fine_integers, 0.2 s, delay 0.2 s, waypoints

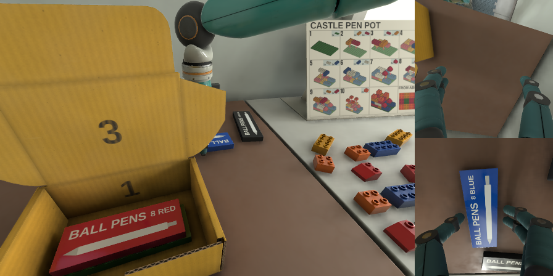R 536 -148 802, 0 -1 -100, 99 -17 0, 69, tips 0 -44 145, 12 42 146, -12 42 147. L 428 303 927, -1 0 -100, -1 100 0, 126, tips 0 76 145, 12 -74 147, -12 -74 147. Base. Head -22 34. Camera 191 -32 1048, 77 -30 -56, -37 -93 0
53552,-14837,80203,24011,20221,-109,6918,0,-4395,14532,1152,4218,14618,-1152,4249,14674,42785,30318,92745,138,-31348,10,12610,0,7563,14531,1151,-7423,14669,-1152,-7380,14683,0,0,0,-3757,5921

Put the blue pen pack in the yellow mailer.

53557,-14836,79503,23986,20287,-234,6828,0,-4210,14533,1151,4034,14619,-1151,4055,14663,42751,30266,92753,148,-31388,12,12610,0,7561,14507,1151,-7363,14657,-1152,-7412,14671,-62,2,-2,-3723,5921
